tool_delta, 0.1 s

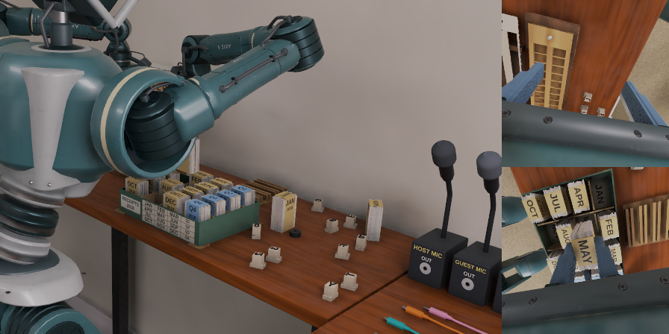R -122 399 1442, -10 99 9, 67 0 74, 26. L -319 391 1633, -1 100 0, -67 -1 -74, 110. Base. Camera 1377, 2 30 95, 100 -5 0

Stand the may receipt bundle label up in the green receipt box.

R497500521501500500490 L500500500 B500500500
